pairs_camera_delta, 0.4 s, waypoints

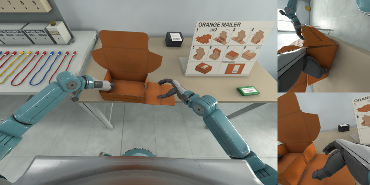R 117 -16 549, -78 16 61, 20 -86 47, 75, tips 15 2 125, 21 92 125, 4 91 125. L -187 -45 601, -3 -15 99, -99 -12 -5, 3, tips 13 -38 123, 19 -56 123, 4 -56 125. Base. Head 1 57. Camera 500, 0 -55 -84

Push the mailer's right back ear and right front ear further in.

R: position x=+0 y=+0 z=+1 rotation rx=-0.1 ry=+0.0 rz=+0.0 grip=+1 thumb thumb_x=+0 thumb_y=+0 thumb_z=+0 index index_x=+0 index_y=+0 index_z=+0 middle middle_x=+0 middle_y=+0 middle_z=+0 | L: position x=+0 y=-1 z=+2 rotation rx=+0.4 ry=+0.1 rz=-0.1 grip=-3 thumb thumb_x=+6 thumb_y=-35 thumb_z=-19 index index_x=+1 index_y=+19 index_z=-9 middle middle_x=+1 middle_y=+14 middle_z=-7
